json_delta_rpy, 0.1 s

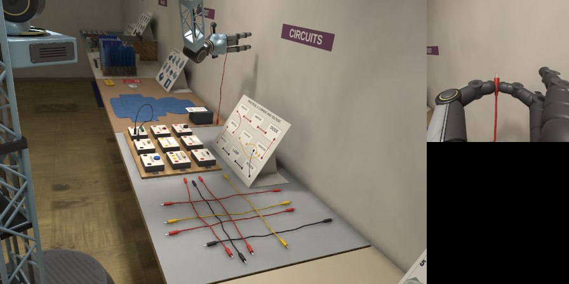R 1008 -102 507, 99 5 16, 5 -100 -1, 4, tips 0 -17 158, 30 94 177, 0 11 161, -30 94 177. Base. Camera -431 -1201 712, 72 58 -39, 65 -75 8

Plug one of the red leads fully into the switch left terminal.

{"arm": {"position": {"x": -0.4, "y": 1.2, "z": -17.0}, "rotation": {"roll": 0.0, "pitch": 1.3, "yaw": 1.3}, "grip": 0.00}}
